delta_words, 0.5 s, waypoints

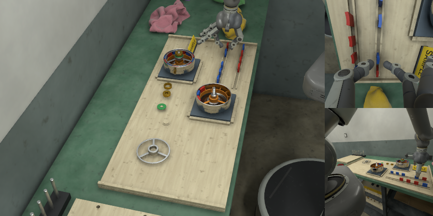R 232 1100 1637, -6 100 1, -96 -6 27, 23, tips 0 -25 176, 30 122 159, 0 22 178, -30 124 157. Camera 1174, -4 67 74, 100 6 0

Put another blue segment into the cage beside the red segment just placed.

R down 14 near 1 tipaway 0 close 10t500506500i500503498m500496501r500500500
